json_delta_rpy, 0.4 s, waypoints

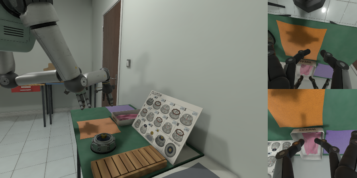R 589 -108 141, 16 -15 -98, 45 89 -6, 28, tips 0 -33 145, 23 102 129, 0 13 146, -23 102 129. L 413 -22 141, 14 -14 -98, 39 92 -7, 28, tips 0 32 145, 23 -102 129, 0 -13 147, -23 -102 130. Base. Camera -120 -823 458, 80 57 -19, 59 -81 7

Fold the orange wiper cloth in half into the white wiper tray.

{"right": {"position": {"x": 5.3, "y": 25.0, "z": -103.4}, "rotation": {"roll": 10.4, "pitch": 7.5, "yaw": 0.1}, "thumb": {"thumb_x": 0.0, "thumb_y": -0.3, "thumb_z": 0.0}, "index": {"index_x": 0.0, "index_y": 0.8, "index_z": 0.3}, "middle": {"middle_x": 0.0, "middle_y": -0.4, "middle_z": -0.1}, "ring": {"ring_x": 0.0, "ring_y": -0.6, "ring_z": -0.3}}, "left": {"position": {"x": -6.1, "y": 16.2, "z": -102.0}, "rotation": {"roll": 4.7, "pitch": 8.3, "yaw": -4.9}, "thumb": {"thumb_x": 0.0, "thumb_y": -0.4, "thumb_z": 0.0}, "index": {"index_x": 0.0, "index_y": 0.1, "index_z": 0.9}, "middle": {"middle_x": 0.0, "middle_y": -0.4, "middle_z": -0.3}, "ring": {"ring_x": 0.0, "ring_y": -1.1, "ring_z": -0.7}}, "base": {"forward": -0.1, "left": 0.0, "turn_left": 0.0}}
